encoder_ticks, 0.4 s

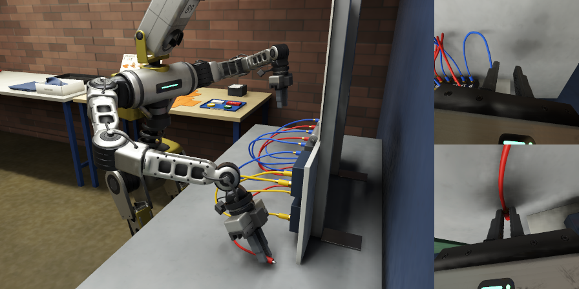R joints 74 32 -86 67 62 -55 34, 650 -209 26, 49 5 -87, -11 99 0, 13. L joints 108 99 -88 121 95 -101 23, 313 430 207, 14 0 -99, -1 100 -1, 29. Torso joints 426. Base. Camera 993 -767 569, -61 70 -37, 76 65 -1
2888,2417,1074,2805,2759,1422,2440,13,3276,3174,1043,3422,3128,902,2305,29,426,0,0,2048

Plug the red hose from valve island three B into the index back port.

2920,2494,1064,2950,2732,1299,2656,0,3276,3174,1043,3422,3128,903,2305,29,426,0,0,2048
